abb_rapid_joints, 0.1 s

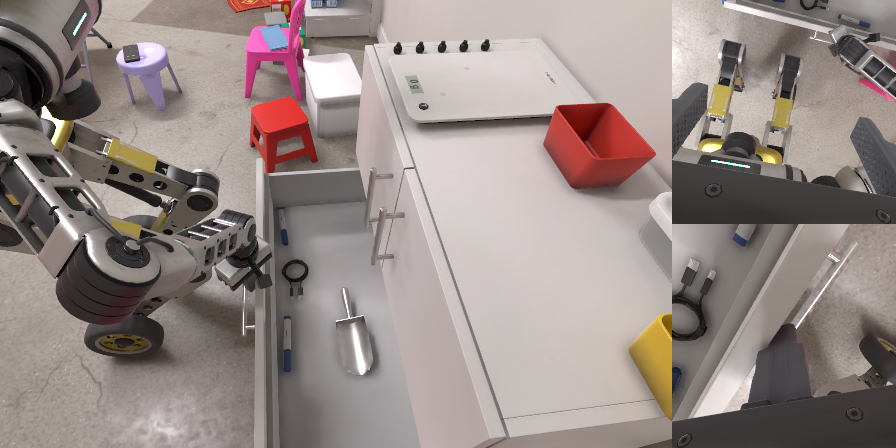R joints 70 53 -119 106 -119 53 -68, 328 -250 154, -1 0 -100, -71 -70 1, 0. L joints 159 -12 -127 46 -11 111 -130, 337 -53 800, 0 0 -100, 0 -100 0, 110. Torso joints 177. Camera 446 -702 942, 9 61 -79, 99 -12 3
T_ROB_R: MoveAbsJ [70.0,52.5,-119.3,106.4,-119.3,52.9,-67.5], vmax, fine, tool0;
T_ROB_R: g_MoveTo 0.0;
T_ROB_L: MoveAbsJ [158.7,-12.0,-126.6,46.3,-10.8,111.1,-130.2], vmax, fine, tool0;
T_ROB_L: g_MoveTo 110.0;
Set_torso [176.5];

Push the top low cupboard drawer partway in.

T_ROB_R: MoveAbsJ [70.2,52.3,-119.0,105.6,-119.2,52.7,-67.9], vmax, fine, tool0;
T_ROB_L: MoveAbsJ [158.7,-12.0,-126.6,46.2,-10.8,111.1,-130.2], vmax, fine, tool0;
